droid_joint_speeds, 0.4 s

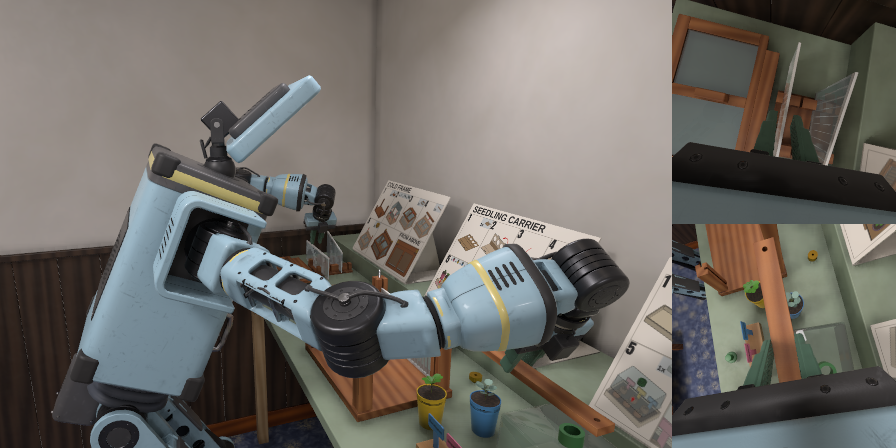R joints 91 71 -45 60 -76 110 -94, 466 -566 203, 3 52 -86, 100 -5 0, 29. L joints 123 63 -107 87 -113 92 114, 527 543 121, 1 50 -87, 100 -3 -1, 19. Torso joints 425. Base. Camera -53 -1082 580, 37 90 -22, 93 -38 0

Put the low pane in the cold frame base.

[0.00, 0.00, 0.00, 0.00, 0.00, 0.00, 0.00, 1.00, -0.02, 0.00, 0.00, -0.01, -0.01, -0.02, 0.00, 0.83, 0.000, 0.000, 0.000, 0.000]
